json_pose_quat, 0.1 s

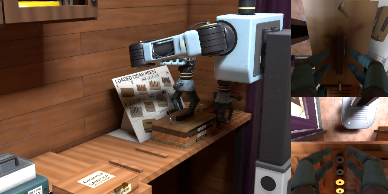R 243 -252 40, 0 0 -100, 0 100 0, 31, tips 19 -24 131, 19 23 131, -19 23 131, -19 -23 131. L 331 -45 125, 1 0 -100, 100 0 1, 44, tips 19 30 131, 19 -30 131, -19 -30 131, -19 29 131. Base. Camera -542 1417 617, 58 -78 -25, -80 -60 -1
{"right": {"position": [0.243, -0.252, 0.040], "rotation": [0.001, -0.002, -1.000, 0.002], "gripper": 0.031, "thumb": [0.019, -0.024, 0.131], "index": [0.019, 0.023, 0.131], "middle": [-0.019, 0.023, 0.131], "ring": [-0.019, -0.023, 0.131]}, "left": {"position": [0.331, -0.045, 0.125], "rotation": [0.003, 0.708, 0.706, 0.002], "gripper": 0.044, "thumb": [0.019, 0.030, 0.131], "index": [0.019, -0.030, 0.131], "middle": [-0.019, -0.030, 0.131], "ring": [-0.019, 0.029, 0.131]}, "base": [0.000, 0.000, 0.000]}

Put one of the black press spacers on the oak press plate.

{"right": {"position": [0.243, -0.251, 0.040], "rotation": [0.001, -0.002, -1.000, 0.001], "index": [0.019, 0.024, 0.131], "ring": [-0.019, -0.024, 0.131]}, "left": {"position": [0.333, 0.013, 0.140], "rotation": [-0.002, 0.681, 0.733, 0.003], "gripper": 0.045, "index": [0.019, -0.031, 0.131], "middle": [-0.019, -0.031, 0.131], "ring": [-0.019, 0.031, 0.131]}}
